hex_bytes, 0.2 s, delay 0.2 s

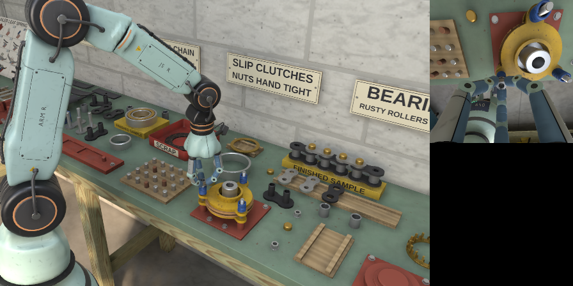R -29 594 852, 0 100 0, 36 0 -93, 11, tips 0 -13 146, 12 7 146, -12 8 146. Base. Camera 707, 0 49 87, 100 0 0

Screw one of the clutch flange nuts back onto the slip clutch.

8038058037FE7FEDACFFC800800800800800800800800800800800800
